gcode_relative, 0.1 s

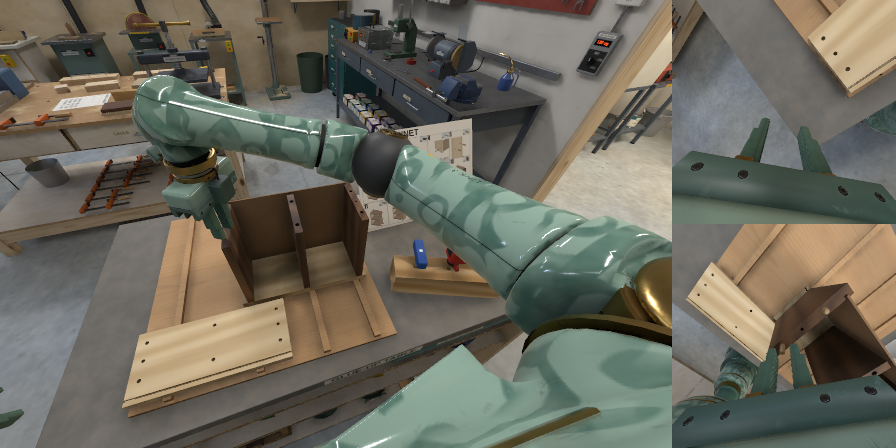R 502 -25 1134, -1 -1 -100, 71 -70 0, 18. L 428 359 1011, 39 0 -92, -84 -41 -36, 40. Base. Head -30 45. Camera 107 -41 1478, 61 -35 -71, -50 -87 0

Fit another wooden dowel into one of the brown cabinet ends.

T1 G91 G1 X0.4 Y0.0 Z1.4
